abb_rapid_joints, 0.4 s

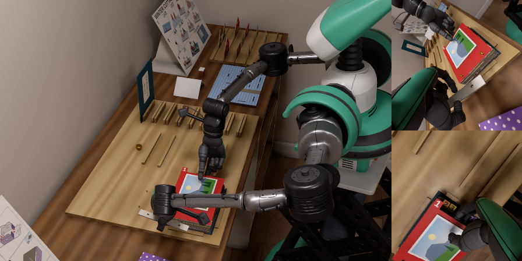R joints 87 -9 -93 78 84 -73 164, 364 271 880, -18 76 -62, 15 -60 -78, 14, tips 15 32 125, 23 62 126, 6 62 125, -10 40 61, -21 39 57. L joints 73 112 -83 100 138 -61 -110, 346 507 907, 29 8 -95, -26 97 0, 8, tips 17 -31 106, 19 -63 109, 7 -45 62, -10 -43 56, -22 -42 51. Torso joints 239. Base. Camera -207 1284 1923, 41 -69 -60, -86 -51 0
T_ROB_R: MoveAbsJ [87.3,-9.4,-92.5,77.8,84.1,-72.9,163.6], vmax, fine, tool0;
T_ROB_R: g_MoveTo 14.5;
T_ROB_R: Set_thumb [14.5,32.2,124.6];
T_ROB_R: Set_index [23.5,61.6,125.7];
T_ROB_R: Set_middle [6.2,61.8,125.3];
T_ROB_R: Set_ring [-9.8,40.3,61.5];
T_ROB_R: Set_little [-21.5,39.2,57.3];
T_ROB_L: MoveAbsJ [73.1,111.7,-83.2,100.2,138.4,-60.9,-110.1], vmax, fine, tool0;
T_ROB_L: g_MoveTo 8.3;
T_ROB_L: Set_thumb [17.0,-30.8,105.9];
T_ROB_L: Set_index [18.7,-63.3,108.6];
T_ROB_L: Set_middle [6.7,-45.0,62.5];
T_ROB_L: Set_ring [-10.3,-42.9,55.6];
T_ROB_L: Set_little [-22.0,-41.6,50.8];
Set_torso [238.7];
Set_base [0.0,0.0,0.0];

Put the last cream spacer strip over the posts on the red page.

T_ROB_R: MoveAbsJ [88.1,-6.5,-90.7,81.6,81.8,-80.9,164.2], vmax, fine, tool0;
T_ROB_R: g_MoveTo 14.6;
T_ROB_R: Set_index [23.5,61.3,125.0];
T_ROB_R: Set_middle [6.2,60.9,125.2];
T_ROB_R: Set_ring [-9.8,39.0,63.6];
T_ROB_R: Set_little [-21.4,39.2,59.3];
T_ROB_L: MoveAbsJ [72.6,111.9,-83.5,102.5,138.0,-60.1,-108.9], vmax, fine, tool0;
T_ROB_L: g_MoveTo 0.0;
T_ROB_L: Set_thumb [16.6,-35.0,102.6];
T_ROB_L: Set_index [19.8,-54.8,104.2];
T_ROB_L: Set_middle [6.8,-45.0,62.5];
T_ROB_L: Set_ring [-10.5,-43.2,55.3];
T_ROB_L: Set_little [-21.2,-40.7,51.4];
Set_base [0.0,-0.1,0.0];
